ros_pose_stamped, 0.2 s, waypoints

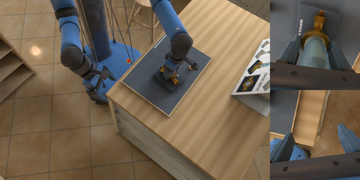R 501 -283 150, 43 30 -85, 57 -82 0, 94. L 584 14 90, -1 0 -100, 12 -99 0, 58. Base. Camera 838 -433 956, -30 27 -92, 62 78 2
right_pose: {position: {x: 0.5014, y: -0.2833, z: 0.1505}, orientation: {x: -0.918, y: -0.290, z: -0.258, w: 0.081}}
right_gripper: {position: 0.0940}
left_pose: {position: {x: 0.5837, y: 0.0135, z: 0.0901}, orientation: {x: -0.998, y: -0.062, z: 0.003, w: 0.000}}
left_gripper: {position: 0.0582}
base: {forward: 0.0000, left: 0.0000, turn_left: 0.000}

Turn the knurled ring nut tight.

right_pose: {position: {x: 0.5016, y: -0.2833, z: 0.1505}, orientation: {x: -0.919, y: -0.290, z: -0.257, w: 0.079}}
left_pose: {position: {x: 0.5843, y: 0.0135, z: 0.0904}, orientation: {x: -0.999, y: -0.052, z: 0.003, w: 0.000}}
left_gripper: {position: 0.0804}
base: {forward: -0.0003, left: -0.0006, turn_left: 0.000}
